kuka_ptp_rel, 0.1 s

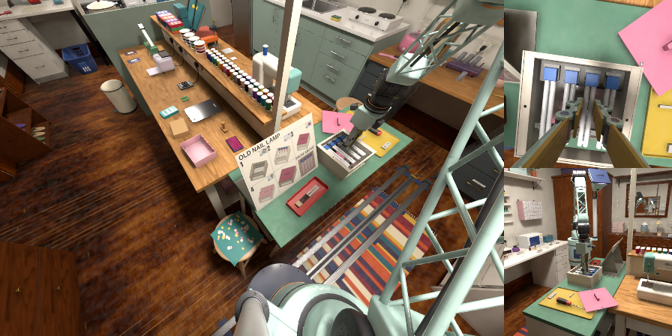R joints -7 45 104 1 31 -58, 797 102 891, 0 1 -100, 90 -43 0, 22. Torso joints 148. Base. Camera 41 245 1565, 48 27 -84, 50 -87 0

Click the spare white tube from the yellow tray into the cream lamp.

PTP_REL {A1 -0.01, A2 0.04, A3 -0.10, A4 0.17, A5 0.13, A6 -0.10}
GRIP(32.6)
